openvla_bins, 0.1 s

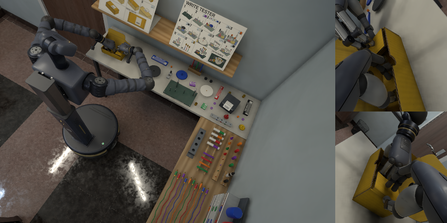R -377 -495 1787, -31 3 95, -80 -55 -25, 17, tips 16 34 122, 23 66 124, 6 66 123, -10 40 64, -21 39 57. L -474 -520 1840, 1 18 98, -96 -28 7, 25, tips 13 -26 124, 24 -66 125, 7 -66 126, -10 -40 66, -22 -39 60. Base. Camera 2324, 12 -41 -90

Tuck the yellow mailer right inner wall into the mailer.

127 129 132 124 131 126 0 128 124 130 129 129 129 128 130 130 128 128 127 128 128 128 128 128 128 128 128 128 49 128 128 128 127 129 128 128 128 128 128 128 128 128 128 128 128 128 128
